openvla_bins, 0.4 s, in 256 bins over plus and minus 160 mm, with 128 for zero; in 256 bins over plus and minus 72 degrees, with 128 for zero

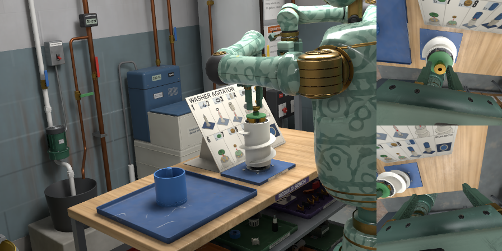R 386 -199 1800, 8 96 25, 62 -25 75, 110. L 228 -69 1643, 8 97 24, 78 -21 59, 37. Base. Camera 613, -8 -96 -25

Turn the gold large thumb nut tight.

128 128 128 128 128 128 255 129 129 128 122 53 109 86 128 128 128
